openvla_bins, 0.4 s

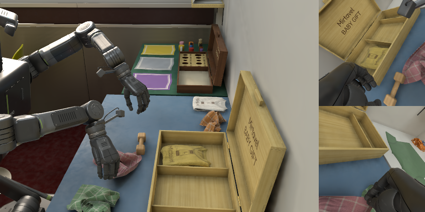R -158 231 1052, 1 88 47, 54 39 -74, 0, tips 13 46 124, 22 49 125, 2 48 126, -13 47 122, -27 49 110. L -98 13 1258, 1 88 47, -83 -25 50, 26, tips 15 -27 124, 21 -67 125, 4 -68 126, -12 -68 122, -28 -70 109. Base. Camera 1561, -1 -88 -47

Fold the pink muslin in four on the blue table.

115 126 115 128 90 108 1 128 128 128 128 128 128 128 128 128 128 128 128 128 128 128 128 128 128 128 128 128 68 128 128 128 128 128 128 128 128 128 128 128 128 128 128 128 128 128 128
